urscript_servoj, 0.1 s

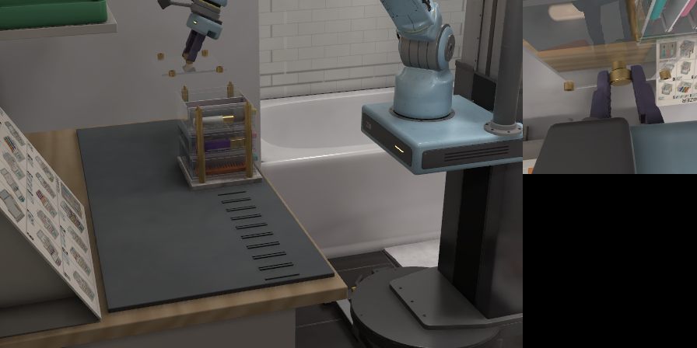R joints -42 46 -69 93 49 65 108, 667 26 253, 45 8 -89, -16 99 1, 22. Torso joints 505. Base. Camera 968 1672 665, -25 -89 -39, -96 28 -1
servoj([-0.7334, 0.7947, -1.2099, 1.6242, 0.8613, 1.1424, 1.8776])
rq_move(175)
set_torso([0.505])
set_base([0.000, 0.000, 0.0000])

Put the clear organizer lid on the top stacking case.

servoj([-0.8756, 0.7788, -1.2688, 1.6578, 0.8249, 1.1288, 1.9774])
rq_move(255)
